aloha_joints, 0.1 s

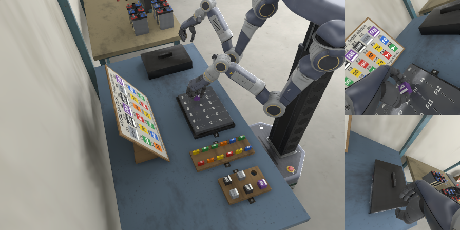R joints 19 27 29 117 -3 -105 -17, 383 -450 167, 0 1 -100, 83 -56 0, 30, tips 15 25 124, 21 69 125, 4 69 125, -12 70 122, -28 72 109. L joints -32 27 -9 92 -7 -84 17, 469 -77 87, 0 0 -100, -93 38 0, 23, tips 15 -28 124, 23 -66 125, 7 -65 125, -10 -40 60, -21 -40 54. Torso joints 589. Base. Camera 785 795 993, -13 -65 -75, -95 29 -8
[-0.558, 0.465, -0.150, 1.611, -0.127, -1.457, 0.303, 0.24, 0.015, -0.028, 0.124, 0.023, -0.066, 0.125, 0.007, -0.065, 0.125, -0.010, -0.040, 0.060, -0.021, -0.040, 0.054, 0.329, 0.467, 0.508, 2.047, -0.059, -1.833, -0.297, 0.31, 0.015, 0.025, 0.124, 0.021, 0.069, 0.125, 0.004, 0.069, 0.125, -0.012, 0.070, 0.122, -0.028, 0.072, 0.109, 0.589, 0.000, 0.000, 0.000]

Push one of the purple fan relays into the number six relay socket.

[-0.611, 0.540, -0.157, 1.550, -0.215, -1.503, 0.448, 0.08, 0.017, -0.049, 0.118, 0.022, -0.056, 0.122, 0.006, -0.055, 0.121, -0.010, -0.041, 0.058, -0.021, -0.040, 0.052, 0.329, 0.467, 0.509, 2.047, -0.059, -1.833, -0.297, 0.32, 0.015, 0.024, 0.124, 0.021, 0.070, 0.126, 0.004, 0.070, 0.125, -0.012, 0.070, 0.122, -0.028, 0.072, 0.109, 0.589, 0.000, 0.000, 0.000]
